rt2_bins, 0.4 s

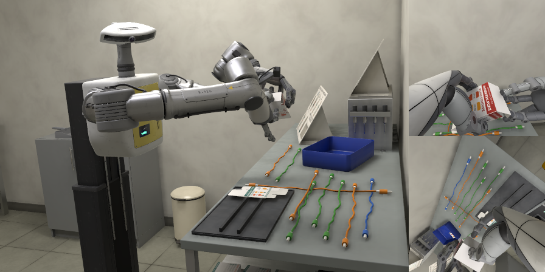R 629 -114 358, 3 100 -5, 10 -5 -99, 63, tips 15 28 134, 25 64 135, 5 150 123, -11 65 131. L 620 -43 354, 18 -47 -86, -97 -25 -7, 63, tips 12 -10 134, 26 -88 135, 8 -91 135, -11 -46 60. Base. Camera 945 -1412 563, -38 90 -21, 92 37 -7

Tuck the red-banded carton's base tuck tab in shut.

0 128 134 128 153 130 129 103 128 128 128 128 128 128 128 128 128 128 128 128 128 128 128 128 128 128 136 128 128 128 128 128 128 128 128 128 128 128 128 128 128 128
